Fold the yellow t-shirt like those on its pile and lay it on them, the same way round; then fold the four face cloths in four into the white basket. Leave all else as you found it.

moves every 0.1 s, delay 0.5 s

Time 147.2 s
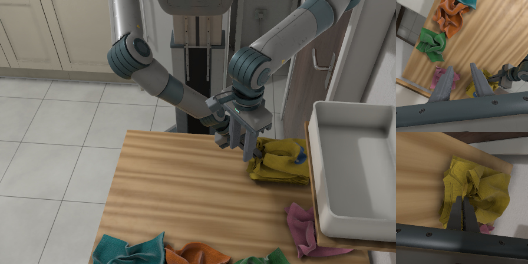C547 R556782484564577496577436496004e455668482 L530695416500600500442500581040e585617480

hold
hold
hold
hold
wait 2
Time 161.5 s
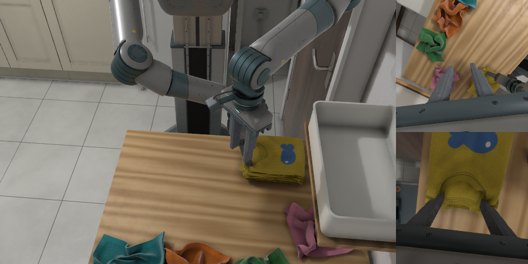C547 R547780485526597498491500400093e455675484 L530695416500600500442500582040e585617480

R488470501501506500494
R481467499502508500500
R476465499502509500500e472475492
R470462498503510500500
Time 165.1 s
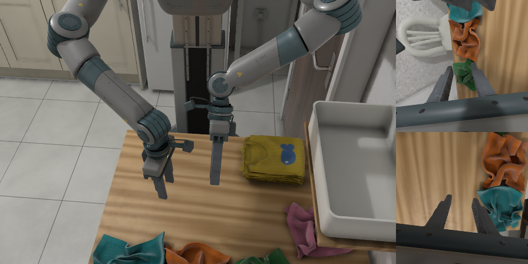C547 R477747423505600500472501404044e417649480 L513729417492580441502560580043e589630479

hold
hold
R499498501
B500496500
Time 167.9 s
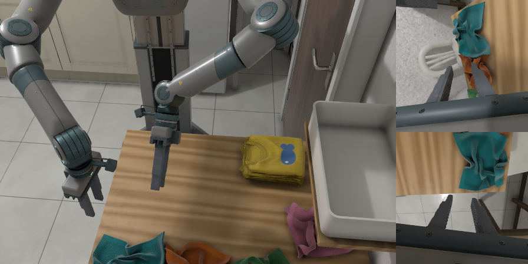C547 R429745408500600500473500404044e386651477 L473736417486571431514570570043e551640479

R500529502e507532499 L500530501e499532499
R500528502e506532500 L500528502e498530500
R500523502e505528500 L500523502e499526500
R500523502e506528500 L500523501e499526499
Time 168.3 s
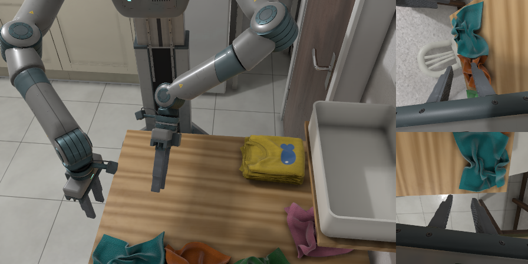C547 R429748408500600500473500404044e386654477 L473740417486571431514570570043e552643479

R500521502e505526499 L500521501e498524500
R500523502e505528499 L500523501e498525499
R500525501e505531499 L500525501e498527499
R500528501e505533500 L500528501e499530500
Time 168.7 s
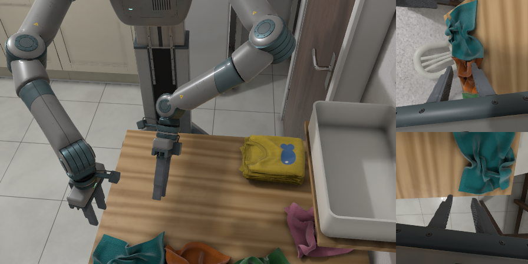C547 R429758408500600500473500404044e386663478 L473749417486571431514570570043e551652479

R499529501e505534500 L500529501e499532500
R500529502e505534500 L500529501e499532500
R500527502e505533500 L500528501e499530500
R500525502e505530500 L500525501e498528500
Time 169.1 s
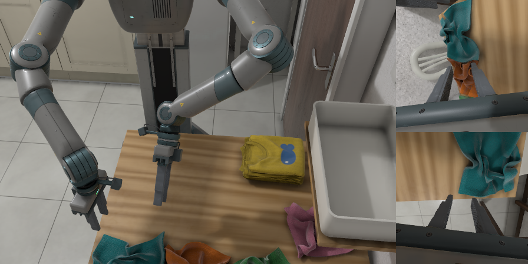C547 R429766408500600500473500404044e386670478 L473757418486571431514570570043e551660479

R500520502e504526499 L500520501e499523500
R500513502e504520499 L500513501e499517500
R500506501
hold
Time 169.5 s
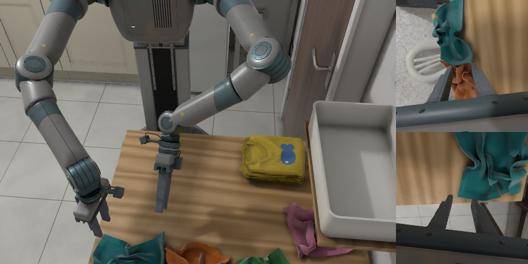C547 R429775408500600500473500404044e386680478 L473767417486571431514570570043e551669479

L499500502
hold
hold
hold
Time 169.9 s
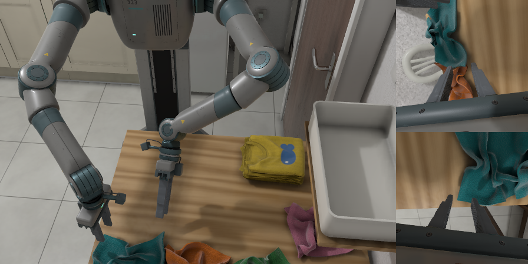C547 R429782408500600500473500404044e386688478 L473773417486571431514570570043e551677479

L502500500497504495500
R500500501499500500497 L504500499494509491497e500504499
R500501501498500500500e503505499 L505501498491513487500e503512501
R500502501e503503500 L505502497490514486500e507517501
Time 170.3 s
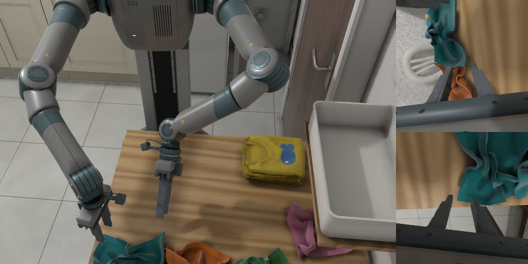C547 R429782408500600500473500404044e386689477 L473774418486571431514570570043e552678479

R500503501498500501500 L504504497490514485500e502517501
R500505501498500501500 L503505496490514485496e501518501
R500505500498500501500 L502505495490514485500e503519502
R500505500498500500496 L501506495490514485500e505522503
R500505501498500500500 L501507494490514485500e502519502
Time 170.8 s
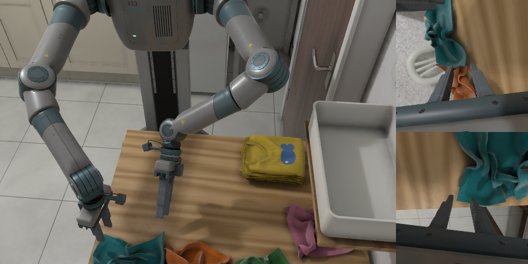C547 R429783408500600499473499404041e386689478 L474774417486569429525572565040e552678479

R500506501498500500500 L500508494491513486497e499516501
R499507501 L499510491493509490500e498516501
R499508501 L498513489e494516500
R499509502 L497515487e491514499
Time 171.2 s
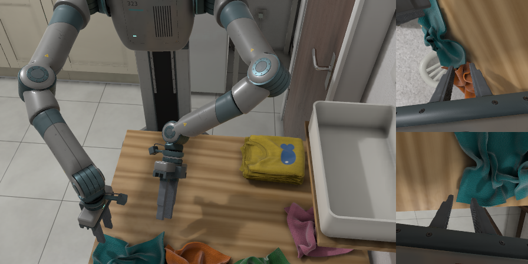C547 R429784407499600497473497404041e385689478 L475776416486563424547572551036e553684480

R500510502 L497516486
R500510502 L496514486
R500510502 L496512488
R500510501 L497509488
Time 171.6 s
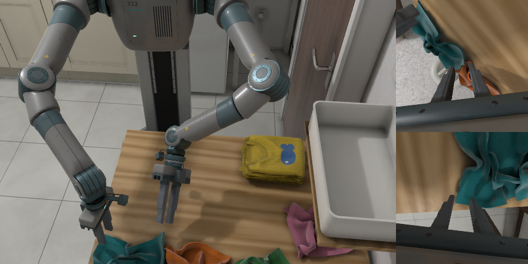C547 R429786407499600495473495404037e385690478 L475778413484558420564568536033e554689480

R500509501 L498507490
R500506501 L498504493
hold
hold
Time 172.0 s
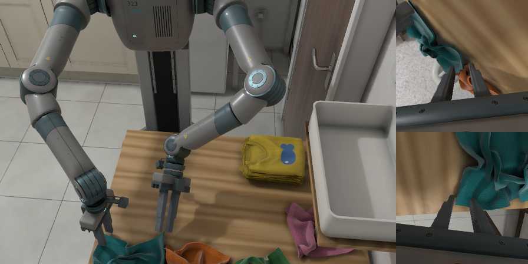C547 R429790407499600495473495404037e386692478 L475784408484557420566567535033e551693480

hold
hold
hold
R499501499499499500493 L500499501500500500493
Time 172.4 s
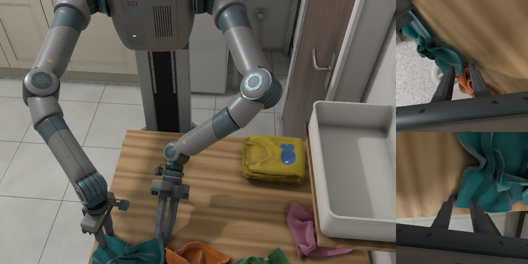C547 R429793407499600495473495404037e387695478 L474787405484557420566567535033e549696480

R498501496499499501485 L500499501500500500486
R498501495499500501500
R498501495499500501490 L500499501500500500493
R498501496498500500490
R498501497498500500496 L500499500500500500494
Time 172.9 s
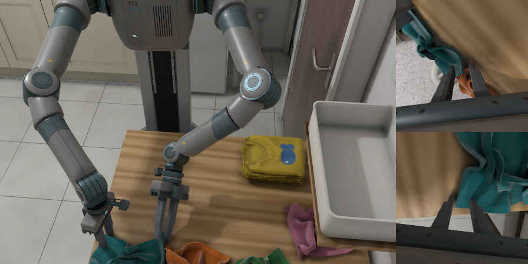C547 R429793407499600495473495404037e387695478 L474787404484557420566567535033e548696480

R498501497
R498501498498500501495
L500499501
R499501501498500501500
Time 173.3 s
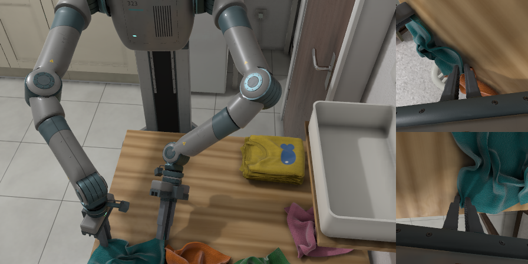C547 R429793405498600493473493404012e388695478 L474787404484557420566567535012e548696480

hold
hold
hold
hold
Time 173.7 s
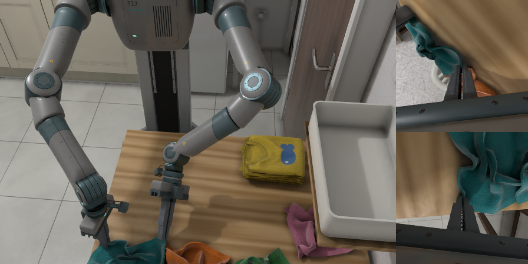C547 R428793404498600491473491404003e388695478 L474787404484557420566567535004e548696480

R501490504 L500491501504498502500
R502479507499499501500 L500481502508495505500
R504469509498498501500 L500472502511493507500
R505464509e489474500 L500469504512492508500
R505462509498498500500e491473499 L500469504512491508500
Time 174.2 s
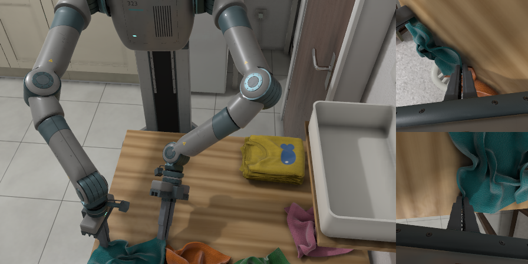C547 R428793404497599490473490404003e387695478 L474787404484557420566567535004e549696480

R506463508498498500500 L501468503512491508500
R506464506498497501500 L503468503512489507500
R506465505499496501500 L505468503513487506500
R507465504499494500500 L508468502513485506500e494465499
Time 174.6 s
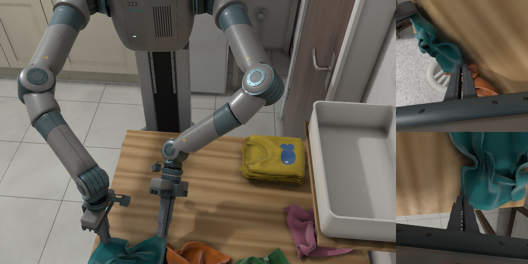C547 R429787405496599488475488404003e384691478 L474781404485563424560567543004e550691479

R507465504499494500500 L511467501514485506500e495465500
R507466504499494500500 L514466501514485506500e500469502
R507465503499494500500 L517465501514485506500e503474503
R507465503499494500500 L519465500513484506500e505477504
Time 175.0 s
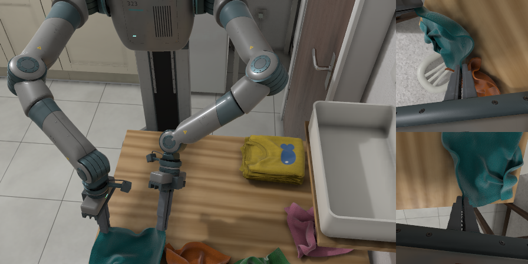C547 R431775407496599486477486404003e380681478 L474771405487571431548565558004e551681479

R507465503499494500500 L520464500513485506500e505479504
R506464504499494500500 L520464500513485505500e504481504
R505463505499495500500 L518462501513486505500e504480505
R505460505498496500500 L518461503513489503500
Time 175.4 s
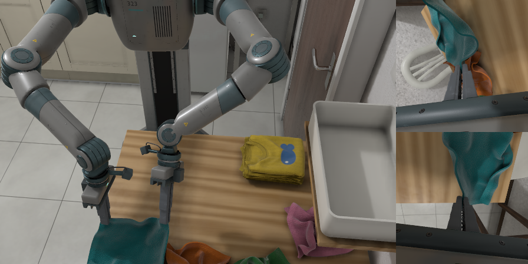C547 R433764408497599485483485403003e379675478 L478761405492580441533558575004e551669479

R505459507 L517459504512494502500
R505457508498499500500e500475504 L516457506511497500500
R505456509 L517456507510499499500
R505454510 L517455509510500499500
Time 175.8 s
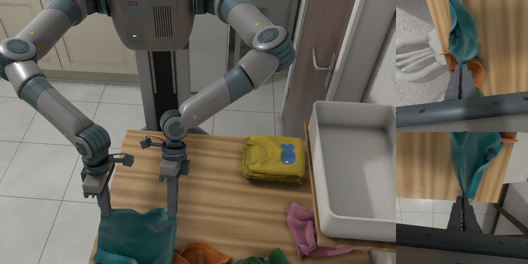C547 R435753409498599484490484402003e378668479 L484750405496588452515548586004e554661481

R504453511499500500500 L517453511510500499500
R504451512498500500500 L517452511510500499500e499481505
R504453512 L516453511510500499500e497481505
R503465510 L512466509
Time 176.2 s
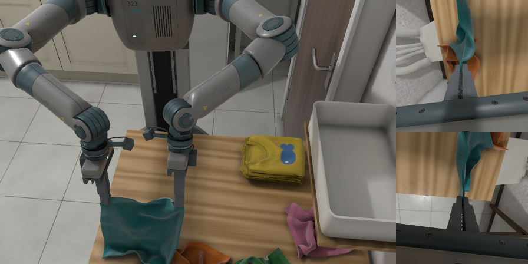C547 R437740410499598482492482402003e376660480 L490737406497593464507536593004e556655483

R501481506
L503493503
hold
hold
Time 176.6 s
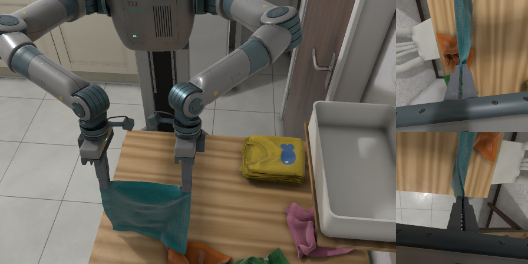C547 R439725414499598480492480402003e375652483 L496722409498597475508525596004e558648486

hold
hold
hold
hold
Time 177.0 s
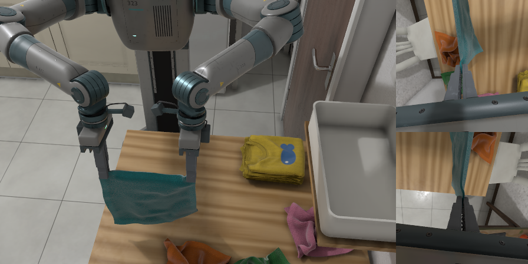C547 R439719415499598480492480402003e374647484 L498716410498598479508521597004e558644487

hold
hold
R500499502499500501500
hold
